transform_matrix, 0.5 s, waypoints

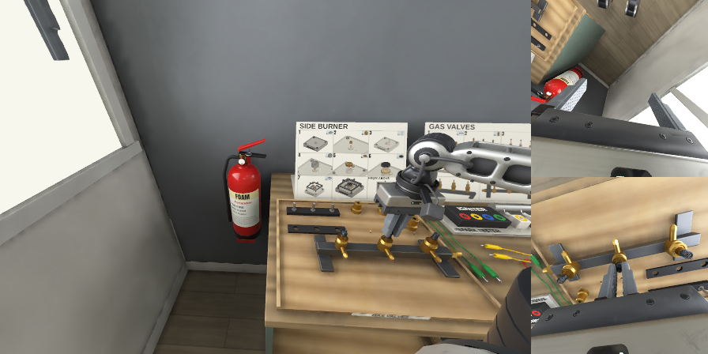R 254 -468 112, 0 0 -100, 52 85 0, 11. L 455 101 476, 0 0 -100, 0 100 0, 110. Base. Head -29 32. Camera 119 -43 464, 75 -41 -52, -48 -88 0
right matrix: -0.853 0.521 0.002 0.254 0.521 0.853 -0.002 -0.468 -0.002 -0.001 -1.000 0.112; gripper: 0.011
left matrix: -1.000 -0.001 0.001 0.455 -0.001 1.000 -0.001 0.101 -0.001 -0.001 -1.000 0.476; gripper: 0.110
base: 0.000 0.000 0.000
head: -0.501 0.551

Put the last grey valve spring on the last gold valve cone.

right matrix: -0.854 0.520 0.003 0.254 0.520 0.854 -0.006 -0.468 -0.006 -0.004 -1.000 0.112; gripper: 0.025
left matrix: -1.000 0.000 0.000 0.454 0.000 1.000 -0.001 0.101 0.000 -0.001 -1.000 0.477
